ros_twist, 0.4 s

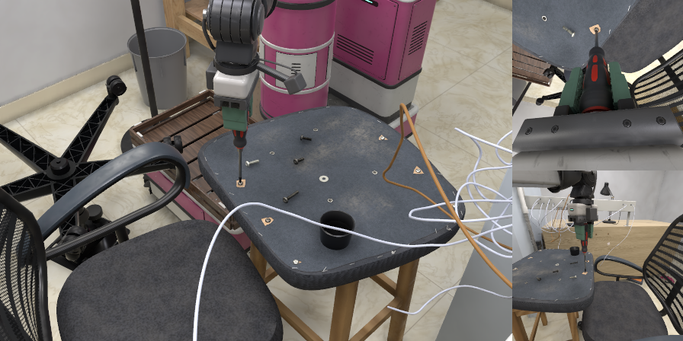R 550 457 829, 1 -1 -100, 82 57 0, 30. Camera 1015 1031 1399, -48 -55 -69, -75 67 -1

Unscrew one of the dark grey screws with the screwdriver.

twist: {linear: {x: -0.003, y: 0.000, z: 0.000}, angular: {x: 0.00, y: 0.00, z: 2.12}}
gripper: {position: 0.000}
